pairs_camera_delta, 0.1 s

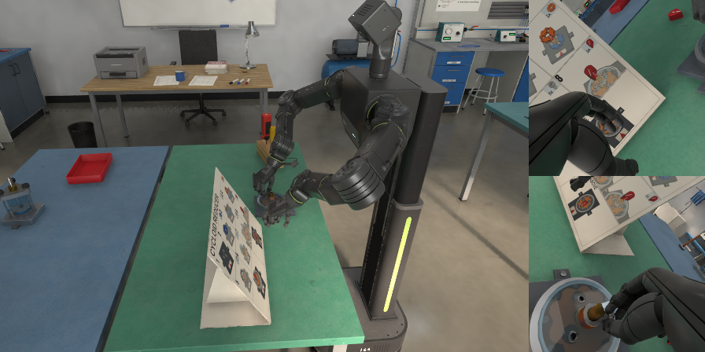R 6 69 1433, 0 86 51, -77 33 -55, 4, tips 13 31 104, 20 48 105, 5 48 105, -8 34 50, -18 34 45. L 44 162 1220, 0 86 52, 99 5 -9, 42, tips 12 -12 104, 20 -67 105, 5 -67 105, -8 -34 55, -18 -33 50. Base. Camera 854, 0 -86 -51

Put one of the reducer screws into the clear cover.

R: position x=+0 y=+4 z=+2 grip=-4 thumb thumb_x=+1 thumb_y=+5 thumb_z=-2 index index_x=-1 index_y=-3 index_z=-1 middle middle_x=+0 middle_y=-2 middle_z=+0 ring ring_x=+0 ring_y=+0 ring_z=+0 little little_x=+0 little_y=+0 little_z=+0 | L: position x=+0 y=+0 z=+0 grip=+1 thumb thumb_x=+0 thumb_y=+0 thumb_z=+0 index index_x=+0 index_y=+0 index_z=+0 middle middle_x=+0 middle_y=+0 middle_z=+0 ring ring_x=+0 ring_y=+0 ring_z=-1 little little_x=+0 little_y=+0 little_z=+0
